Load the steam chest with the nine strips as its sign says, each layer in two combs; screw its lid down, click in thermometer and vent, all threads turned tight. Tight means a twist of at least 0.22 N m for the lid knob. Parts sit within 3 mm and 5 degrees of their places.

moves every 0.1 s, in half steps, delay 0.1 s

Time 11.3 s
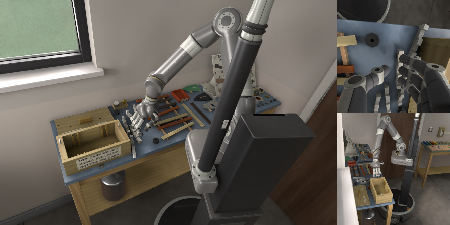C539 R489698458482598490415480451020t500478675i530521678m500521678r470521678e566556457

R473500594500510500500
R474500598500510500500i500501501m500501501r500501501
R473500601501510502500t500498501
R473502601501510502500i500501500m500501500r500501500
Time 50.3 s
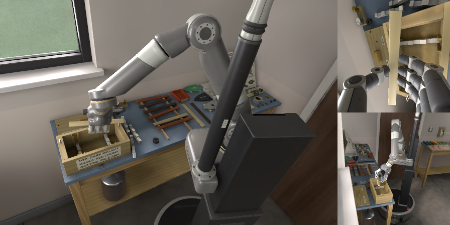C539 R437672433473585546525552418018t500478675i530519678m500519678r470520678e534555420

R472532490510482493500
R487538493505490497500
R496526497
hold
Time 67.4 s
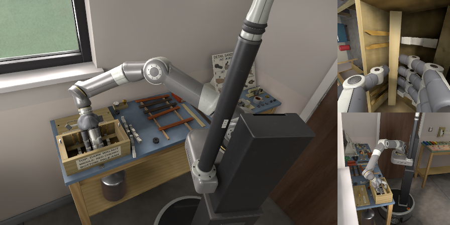C539 R438703418531578446461562568018t500478675i530519678m500519678r470519678e503604443

R500506500511502508500t500506498i500496498m500495498
R500502500510502506500
R500500500504500503500
hold
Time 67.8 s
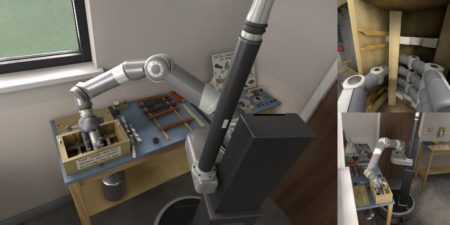C539 R438704418528583451460556572018t500478675i530518678m500518678r470519678e504600442

hold
R499500503t500503499i500498499m500498499r500499499
R499502503t500501500i500500501m500500501r500500501
R499502503t500499500i500502500m500502500r500502500
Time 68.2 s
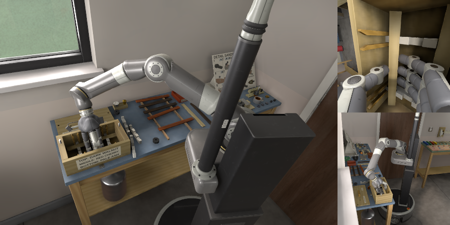C539 R438704419528582451460557572019t500477676i530518677m500518678r470519677e504600442

R499500503t500498500i500503500m500503500r500503500
R499498503r500503500
R499494503i500502500m500502500
R499490503t500499499
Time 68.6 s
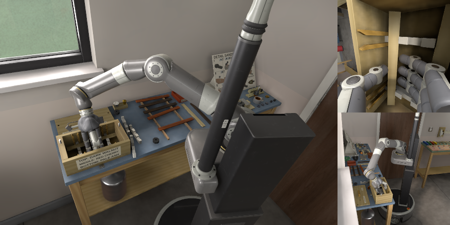C539 R437704419528582451460557572024t500474676i530521678m500521678r470522678e504600442

R499488503i500501500
Rt500501500i500502500m500502500r500501500
Rt500500501i500502500r500502500
Rm500502500
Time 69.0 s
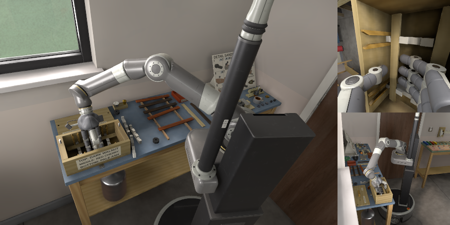C539 R437702420528582451460557572025t500474675i530522678m500522678r470522678e505599442

R500498500i500501500
R500494500m500501500
R500476500
R500452500
R502428499
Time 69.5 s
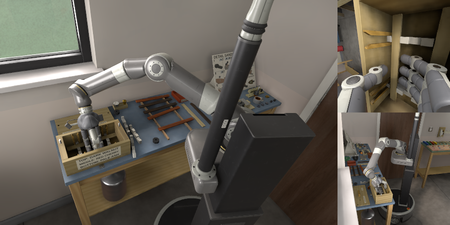C539 R437700420528582451460557572027t500474676i530523678m500524678r470524678e505598441

R502414499
R500408500
R500410500
R500424500
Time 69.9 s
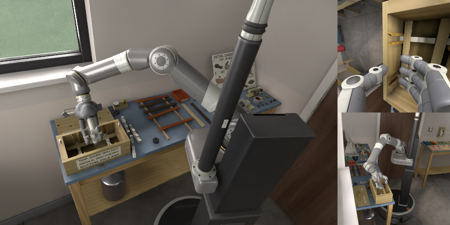C539 R437682420527583451459556572027t500474676i530523678m500524678r470524678e509589440

R500442500
R500468500
hold
hold
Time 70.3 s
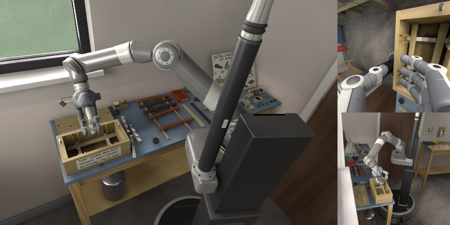C539 R437670420527583451459556572027t500474676i530523678m500524678r470524678e511584438

hold
R502500499t500499500i500501501r500501500
Rt500490503i500516504m500510503r500514503
Rt500469507i500550504m500531506r500547505
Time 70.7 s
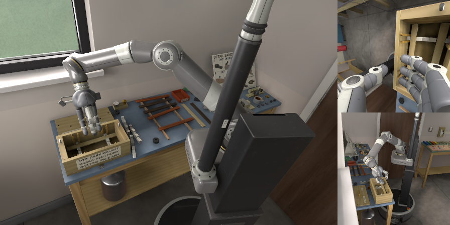C539 R437670420528582451460557572027t500474676i530524678m500524678r470524678e511584438

Rt500448504i500580491m500550503r500576494
Rt500444497i500582477m500554497r500582478
Rt500458494m500540494r500558474
hold
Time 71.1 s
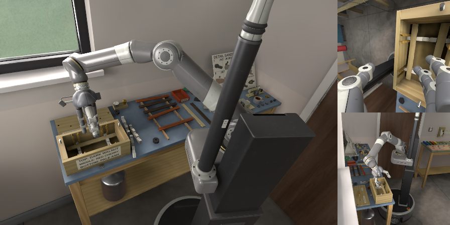C539 R437670420528582451460557572114t500432683i530596675m500569683r470593677e511584438

Rt500488496i500511491r500512491
Rt500495498r500505496
R501496502t500502499m500497500
R505478504501498502500t500511499m500488500
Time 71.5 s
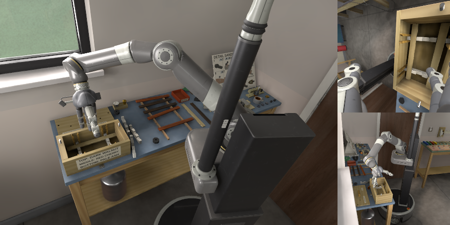C539 R437670420528582451460557572153t500408677i530623658m500590678r470624657e511584438

R515462510502494504500
R541468530500488509500t500510499m500490499
R569486552501480515500t500508499m500490499e563442528
R583506566502476520500t500507500m500489500
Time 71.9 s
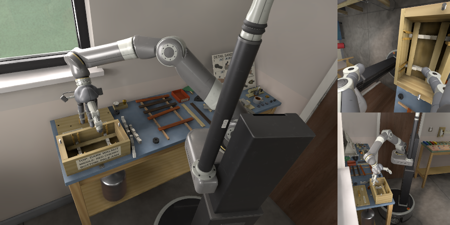C539 R441664423527584453454555570135t500419676i530625657m500578679r470624657e516578439

R585518565502474520500t500506500m500488500
R583524562502472517500t500507500m500488500
R584528564504472516500t500507500m500488500
R585528565504472516500t500508500m500488500
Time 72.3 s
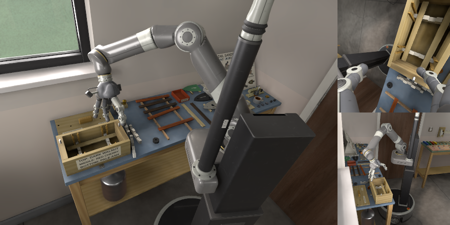C539 R459667437523588459434545560114t500427676i530625657m500564678r470624657e531566445

R585526565504472516500t500508500m500488500
R585528565504472516500t500509500m500488498
R585528565506472515500t500509499m500488492
R585528565506472515500t500509500m500488487
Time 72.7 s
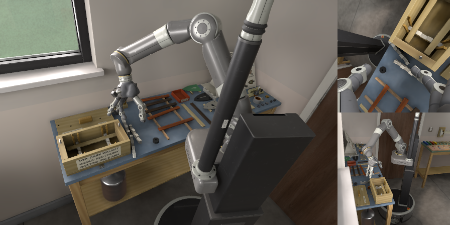C539 R478674451519592465417534545091t500435676i530625657m500550678r470624657e545559448

R585528565505472513500t500510500m500488485
R585528565505472513500t500510500m500489489
R586528563507472512500t500510498m500489494
R587528560507472512500t500511491m500491498
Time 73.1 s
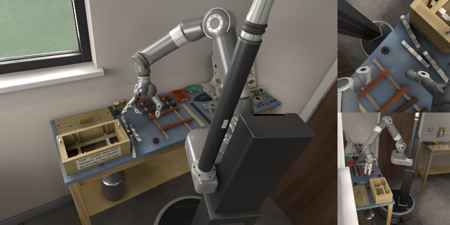C539 R497680466515595473406522526065t500446676i530625657m500534662r470624657e556554450

R589528559507470512500t500512486
R589528556508470511500t500512484
R591528555508470511500t500511489
R592528553507470510500t500509494
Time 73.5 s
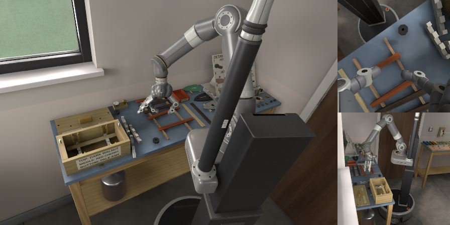C539 R516687479511597480401512505041t500461664i530625657m500525660r470624657e567552450

R594530552507470510500t500507498
R595530549509470509500t500506500
R595528546509470509500t500495503m500497499
R596528544509470509500t500503501m500499500
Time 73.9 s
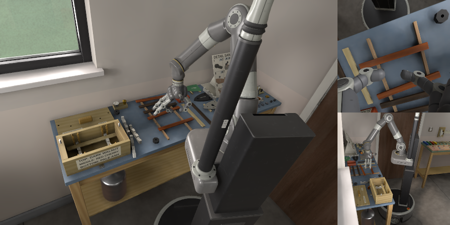C539 R537694491506599488402504482032t500470657i530625657m500525660r470624657e577551452

R596528544510470506500t500503500m500501500
R596528539510472506500m500501501
R591526535510474506500m500501500
R573522526509478504500
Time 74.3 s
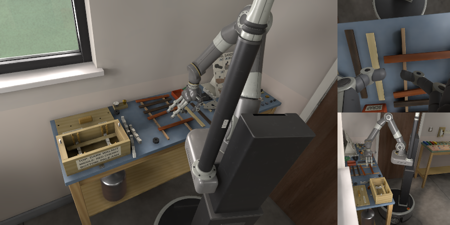C539 R558700501502600495408500460029t500472658i530625657m500524660r470624657e588551454

R554516521506484503500
R526508511503492501500
R508502502502498499500
hold
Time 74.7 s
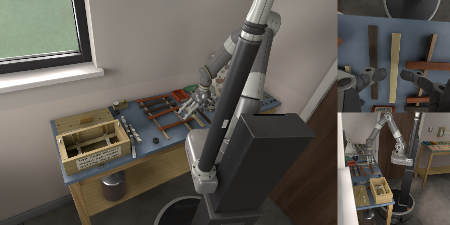C539 R570704505499600500414499449029t500473658i530625657m500524660r470624657e596553456

hold
hold
hold
R488504516
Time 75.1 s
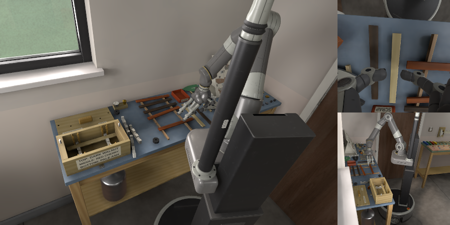C539 R570704505500600500414500449029t500473658i530625657m500524660r470624657e595553455

R477510533
R471518547
R468522551
R474526537
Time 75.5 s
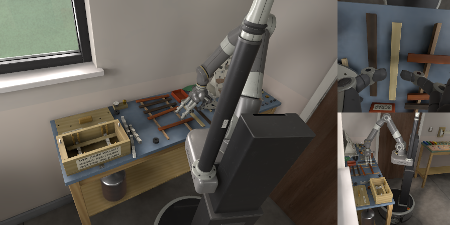C539 R566706511500600500414500449029t500473658i530625657m500524660r470624657e594556461

R486532521
R496532509
R498528501
R499516498
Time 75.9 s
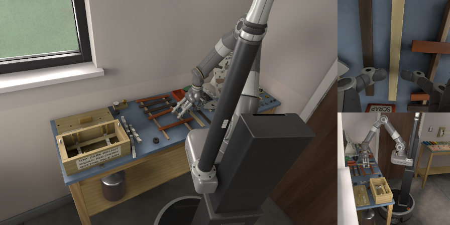C539 R562712517500600500414500449029t500473658i530625657m500524660r470624657e591562468

R500506500
hold
hold
Rt500504500m500496500
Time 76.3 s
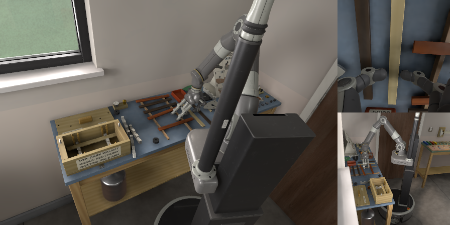C539 R562714517500600500414500449028t500473658i530625657m500524660r470624657e591563470

Rm500495500
Rt500504500
Rt500504500m500495500
Rm500495500
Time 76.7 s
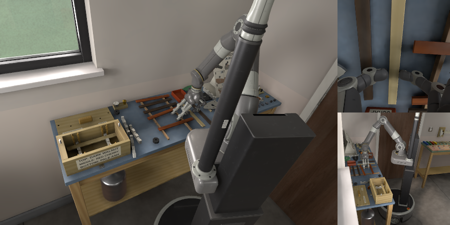C539 R562714517500600500414500449022t500476658i530625657m500520660r470624657e591563470

Rt500503500m500495500
Rt500499500m500499500
Rt500501499i500498502m500498499r500498502
R502500499t500502498i500493506m500496497r500493506
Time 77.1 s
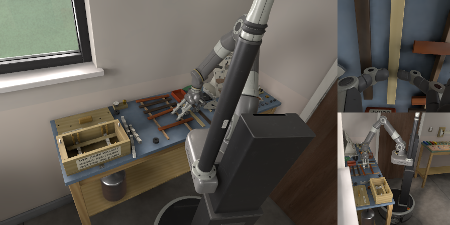C539 R562714517500600500414500449017t500478658i530625657m500517660r470624657e591563470

R502492499m500496498
R500482500t500503499i500492506m500495498r500492506
R500472500i500492506r500492506
R499464498i500492506r500492506
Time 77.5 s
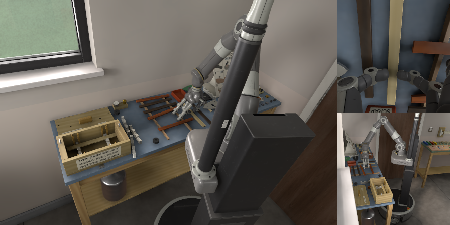C539 R562712517500600500414500449015t500478658i530617663m500516659r470617664e592561467

R500458500t500503499i500492505r500492505
R500460500t500504499i500492505r500492505
R500476500i500492505r500493504
Ri500492504m500495498r500493504
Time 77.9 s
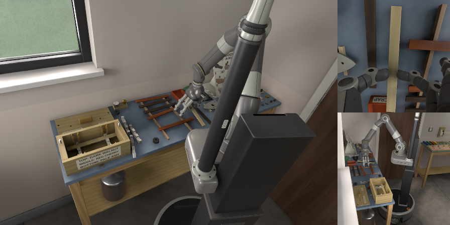C539 R562704517500600500414500449015t500478658i530608669m500516660r470608669e593558463

R500500500
hold
R499500498500502500500
R496500493500508500500
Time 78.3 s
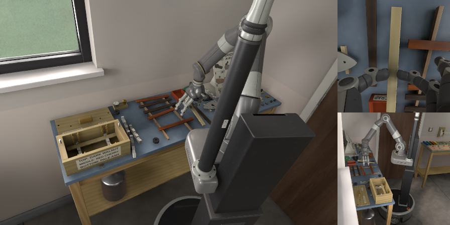C539 R562703517500600500414500449015t500479658i530600673m500516660r470602673e593557462

R493500483500518500500
R490498473500526500500
R487498468500532500500
R485500465500536500500
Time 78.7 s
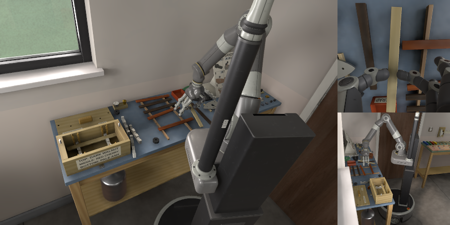C539 R561703514500600500408500460015t500479658i530600673m500516660r470601673e591556461

R485500465500538500500
R485500463499538498500
R485500463499536498500
R485500463500536500500
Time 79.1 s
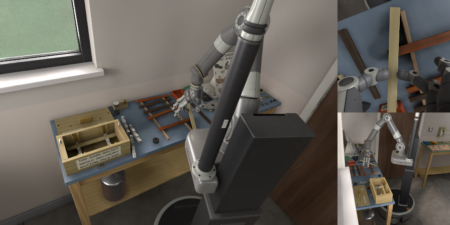C539 R558703506500600500401500488015t500479659i530600673m500517660r470601673e585553456

R485500463500538500500t500503498m500496498r500499501
R485500463500538500500t500502499m500497500
R485500463500538500500t500504501i500525484m500498502r500524483
R485500463500538500500r500524483
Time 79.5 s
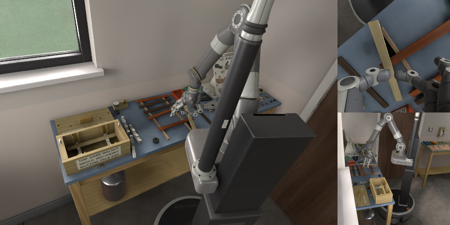C539 R554703497501600500401500517006t500482657i530600673m500511658r470601674e580550452

R485500465500538500500t500504501m500497502
R487500468500534500500t500505500m500497501
R493500479500518500500t500505500
R497500495500504500500t500505500
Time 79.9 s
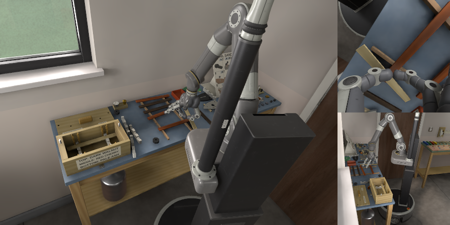C539 R551703489501600501411500545000t500487658i530624657m500508660r470624657e576548447

Rt500500499m500497498r500499500
R500500500500500500500t500501499i500496504m500495498r500495504
Ri500494505r500493506
Rt500502499i500493506m500496498
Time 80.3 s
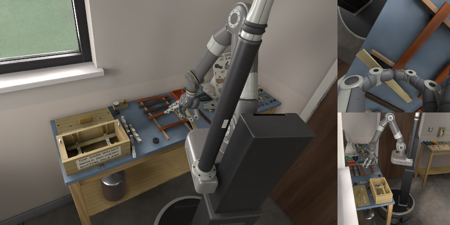C539 R551703489501600501411500546000t500488658i530623659m500507660r470622659e576548447

R500488500i500495504r500493505
R500476500i500495504r500493505
R502470499r500494504
R502472499t500501499i500497502m500497498
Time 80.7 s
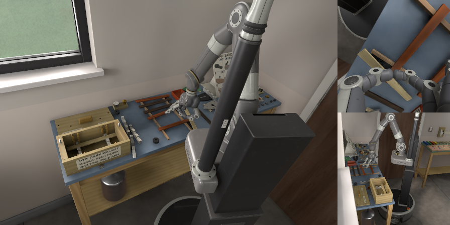C539 R551701489501600501411500546000t500488658i530617664m500507660r470614665e576547445

R500482500i500498501r500498502
Ri500498501
Ri500497502r500499501
Rm500498498
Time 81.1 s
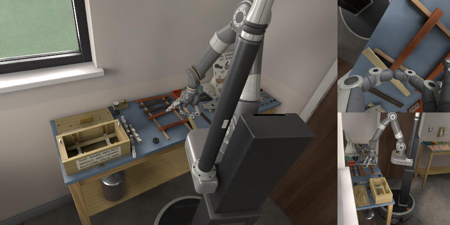C539 R551697489501600501411500546000t500487658i530613666m500507660r470612667e578545441

Rt500501499m500498499
Rt500494506i500496502m500504503r500498501
Rt500473518i500491505m500531519r500492504
Rt500443523i500485508m500562522r500485508
Rt500431514i500484509m500563517r500483509
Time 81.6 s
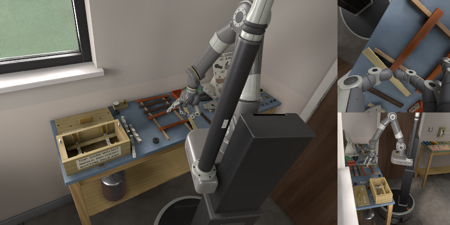C539 R551697489501600501411500546024t500475669i530606671m500522672r470606670e578545441

Rt500444503i500487506m500548503r500487506
Rt500468496m500527496
Rt500486496m500518495r500497501
Rt500492497
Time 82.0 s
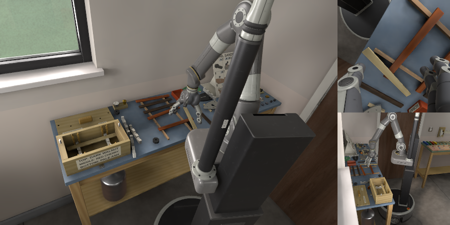C539 R551697489501600501411500546142t500415679i530591678m500579682r470591678e578545441

Rt500499498i500498500m500504497r500498500
Rt500497497i500493502m500491502r500493502
Rt500517505i500479506m500479506r500479506
Rt500533509i500479506m500479506r500479506
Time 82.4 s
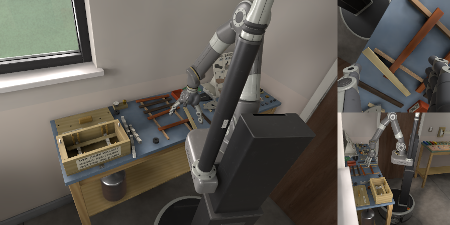C539 R551697489501600501411500546153t500411677i530588678m500587679r470588678e578545441

Rt500533509i500478505m500478505r500478505
Rt500532506i500478503m500478503r500478503
Rt500521502i500478502m500478502r500478502
Rt500515501i500478501m500478501r500478501
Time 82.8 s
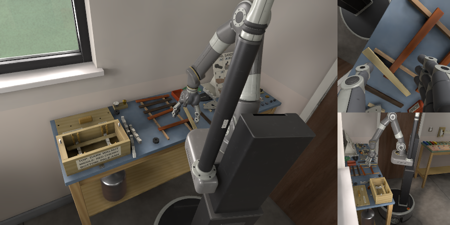C539 R551697489501600501411500546097t500441685i530562685m500561685r470563685e578545441

Rt500511499i500478499m500478499r500478499
Rt500511498i500480498m500483498r500480498
Rt500511497i500485498m500488498r500484498
Rt500512496i500489497m500491497r500488497
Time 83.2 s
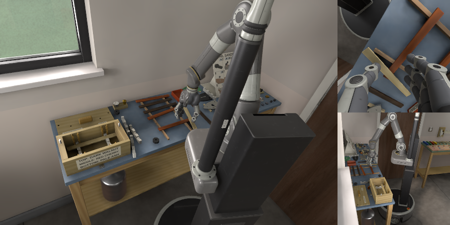C539 R551697489501600501411500546055t500457685i530536685m500535685r470536685e578545441

Rt500512495i500492497m500493497r500491497
Rt500512495i500494497m500494497r500494497
R504500503498492501500t500512494i500494497m500494497r500494497
R509500504496484505500i500494497m500494497r500495497
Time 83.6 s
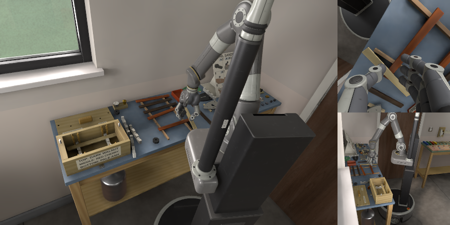C539 R551697489501600501411500546031t500471681i530524681m500525682r470524681e578545441

R513500507494478506500m500495497
R514500506492472507500
R517500507491468509500
R518500508491466509500
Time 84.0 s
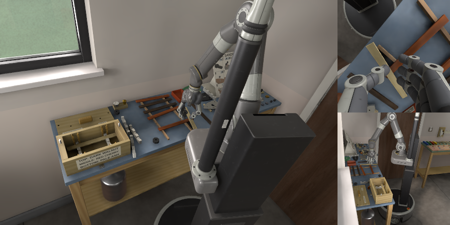C539 R553697490497600496405499530017t500479676i530519679m500519679r470519679e582546444

R518500508492466511500
R517500507492468511500
R519502506492468511500
R517502507494470510500
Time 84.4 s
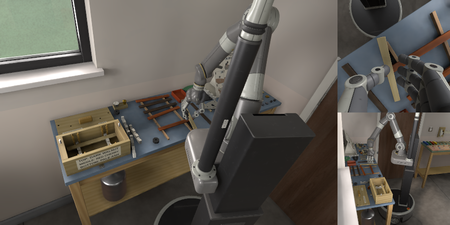C539 R557697491492599489400492506017t500479676i530518679m500519678r470519679e589548448

R513504507496476509500
R509504504497482506500
hold
R503500501501498502500
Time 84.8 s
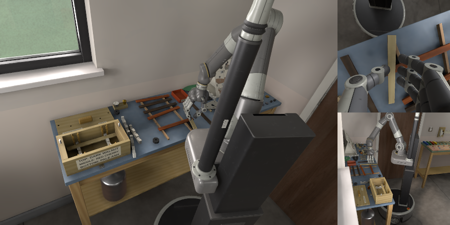C539 R560698492488598483402485487017t500479676i530518679m500519678r470519679e595550452

R500500500
R500500500500500500500
R500500500
R501500502t500498500i500503500m500502500r500502500
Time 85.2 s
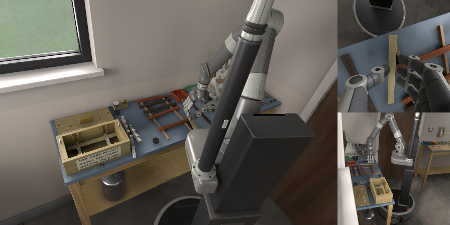C539 R560698492487598483402485486017t500479676i530518679m500519678r470519679e595550452

R497504515t500493500i500507500m500507500r500507500
R493508533
R491514550500498500500
R488518559
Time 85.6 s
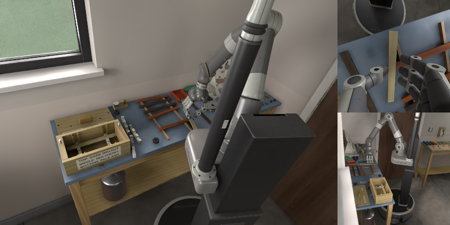C539 R559698496487598483402485486026t500475676i530523679m500523678r470523679e595552455

R491524543
R495530525
R499532510
R500530500
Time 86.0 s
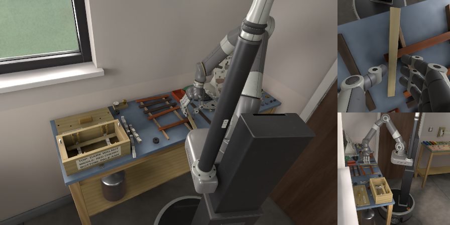C539 R557705506487598483402485485030t500472676i530525679m500526678r470526679e595560465

R499518498
hold
hold
R502500499i500501500
